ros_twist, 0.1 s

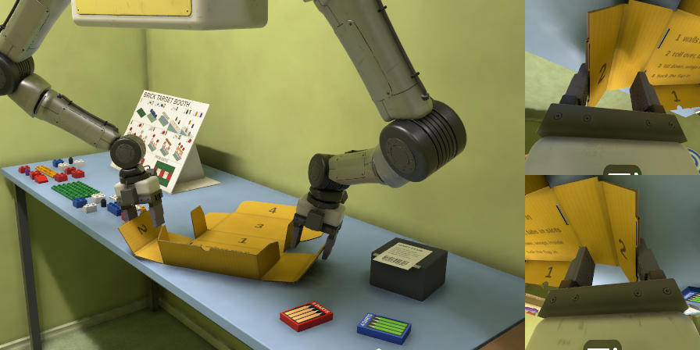R 269 -140 63, -5 20 -98, 24 -95 -21, 61. L 166 256 64, 5 -21 -98, 24 -95 21, 60. Base. Camera -772 -730 556, 79 55 -27, 57 -82 1

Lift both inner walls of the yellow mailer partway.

right_twist: {linear: {x: -0.027, y: 0.086, z: 0.115}, angular: {x: 0.35, y: 0.09, z: 0.00}}
right_gripper: {position: 0.060}
left_twist: {linear: {x: 0.023, y: -0.088, z: 0.115}, angular: {x: -0.35, y: -0.11, z: 0.00}}
left_gripper: {position: 0.059}
cmd_vel: {linear: {x: 0.000, y: 0.000}, angular: {z: 0.00}}
